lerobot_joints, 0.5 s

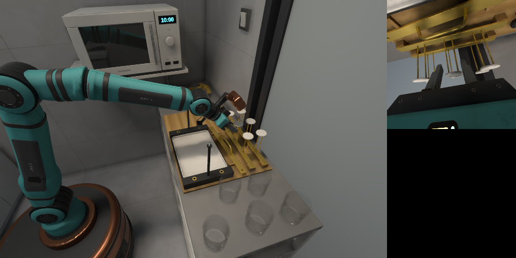R joints 18 13 96 5 26 -6, 891 -266 917, 68 -19 -70, 26 96 0, 43. Base. Camera 421 -724 1420, 39 67 -63, 85 -52 -3
{"j1.pos": 18.3, "j2.pos": 12.8, "j3.pos": 95.7, "j4.pos": 4.6, "j5.pos": 26.2, "j6.pos": -6.3, "grip.pos": 39, "forward.pos": 0.0, "left.pos": 0.0, "turn_left.pos": 0.0}

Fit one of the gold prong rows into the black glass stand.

{"j1.pos": 18.1, "j2.pos": 16.3, "j3.pos": 94.2, "j4.pos": 4.6, "j5.pos": 24.6, "j6.pos": -6.2, "grip.pos": 39, "forward.pos": 0.0, "left.pos": -0.1, "turn_left.pos": 0.0}
